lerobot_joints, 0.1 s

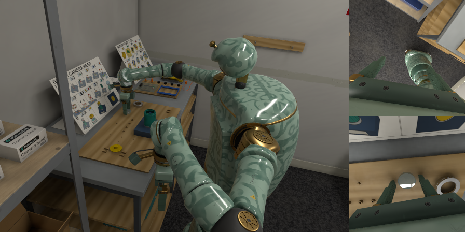R joints 92 56 -92 68 119 -98 49, 558 -456 887, -1 0 -100, -13 -99 0, 61. L joints 109 70 -85 138 143 -119 109, 341 271 1021, 0 0 -100, -1 -100 0, 110. Torso joints 286. Base. Camera 359 801 1586, -5 -87 -50, -100 2 8
{"right_j1.pos": 92.3, "right_j2.pos": 56.5, "right_j3.pos": -91.7, "right_j4.pos": 68.3, "right_j5.pos": 118.9, "right_j6.pos": -98.1, "right_j7.pos": 49.1, "right_grip.pos": 55, "left_j1.pos": 108.6, "left_j2.pos": 70.4, "left_j3.pos": -84.6, "left_j4.pos": 138.1, "left_j5.pos": 142.9, "left_j6.pos": -119.4, "left_j7.pos": 108.6, "left_grip.pos": 100, "t1.pos": 286.0, "forward.pos": 0.0, "left.pos": 0.0, "turn_left.pos": 0.0}

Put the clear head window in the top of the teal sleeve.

{"right_j1.pos": 92.3, "right_j2.pos": 56.5, "right_j3.pos": -91.7, "right_j4.pos": 68.4, "right_j5.pos": 119.0, "right_j6.pos": -98.2, "right_j7.pos": 48.8, "right_grip.pos": 35, "left_j1.pos": 108.6, "left_j2.pos": 70.4, "left_j3.pos": -84.6, "left_j4.pos": 138.1, "left_j5.pos": 142.9, "left_j6.pos": -119.4, "left_j7.pos": 108.6, "left_grip.pos": 100, "t1.pos": 286.0, "forward.pos": 0.0, "left.pos": 0.0, "turn_left.pos": 0.0}
